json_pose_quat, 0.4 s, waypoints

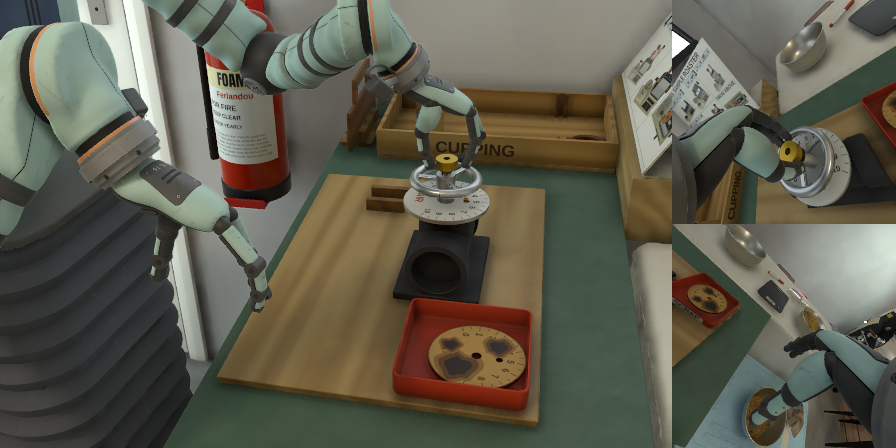R 427 -178 236, 0 0 -100, 100 0 0, 81, tips 13 -10 103, 18 89 104, 3 90 105. L 528 224 178, 0 -2 -100, -87 -49 0, 32, tips 13 -17 104, 18 -62 106, 3 -61 105. Base. Camera 742 -618 599, -35 79 -51, 92 38 -5
{"right": {"position": [0.427, -0.178, 0.236], "rotation": [0.000, -0.707, -0.707, 0.001], "gripper": 0.081, "thumb": [0.013, -0.010, 0.103], "index": [0.018, 0.089, 0.104], "middle": [0.003, 0.090, 0.105]}, "left": {"position": [0.528, 0.224, 0.178], "rotation": [0.006, 0.863, -0.506, 0.006], "gripper": 0.032, "thumb": [0.013, -0.017, 0.104], "index": [0.018, -0.062, 0.106], "middle": [0.003, -0.061, 0.105]}, "base": [0.000, 0.000, 0.000]}

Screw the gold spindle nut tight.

{"right": {"position": [0.428, -0.178, 0.236]}, "left": {"rotation": [-0.003, 0.979, -0.205, 0.001], "index": [0.018, -0.061, 0.106]}}
